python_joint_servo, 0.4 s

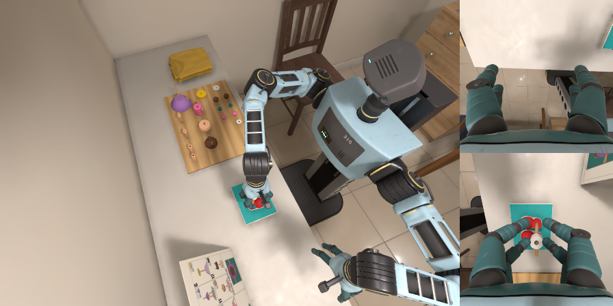R joints 111 6 -97 73 -64 81 -113, 479 77 165, 0 20 -98, 100 -2 -1, 19, tips 19 -18 131, 19 17 131, -19 18 131, -19 -17 131. L joints 123 80 -95 113 -73 113 -54, 377 362 211, 0 0 -100, 0 -100 0, 112, tips 19 66 131, 19 -66 131, -19 -66 131, -19 66 131. Torso joints 580. Base. Camera 635 244 945, -16 -43 -89, -92 39 -2
right.servo_j([1.932, 0.105, -1.692, 1.274, -1.121, 1.410, -1.971])
right.gripper.move(0.019)
right.move_thumb(0.019, -0.018, 0.131)
right.move_index(0.019, 0.017, 0.131)
right.move_middle(-0.019, 0.018, 0.131)
right.move_ring(-0.019, -0.017, 0.131)
left.servo_j([2.148, 1.398, -1.661, 1.971, -1.281, 1.968, -0.944])
left.gripper.move(0.112)
left.move_thumb(0.019, 0.066, 0.131)
left.move_index(0.019, -0.066, 0.131)
left.move_middle(-0.019, -0.066, 0.131)
left.move_ring(-0.019, 0.066, 0.131)
torso.move(0.580)
base.move(0.000, 0.000, 0.000)

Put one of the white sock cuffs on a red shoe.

right.servo_j([1.901, 0.102, -1.711, 1.293, -1.147, 1.370, -1.960])
right.move_thumb(0.019, -0.018, 0.130)
right.move_middle(-0.019, 0.014, 0.129)
right.move_ring(-0.019, -0.014, 0.130)
